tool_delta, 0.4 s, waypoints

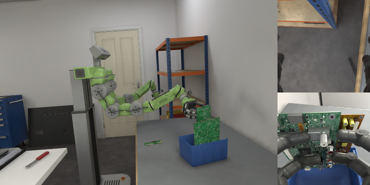R 325 290 981, 28 46 -84, -96 6 -28, 33, tips 18 -25 129, 18 25 130, -18 18 129, -18 -13 126. L 211 401 1937, 37 91 21, 5 20 -98, 126, tips 18 74 147, 18 -74 147, -18 -74 147, -18 74 147. Camera 555, -1 14 99, 100 7 0

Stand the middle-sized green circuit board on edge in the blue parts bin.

R426504551496501501486t500508497i500487493m500498499r500500500 L500500500
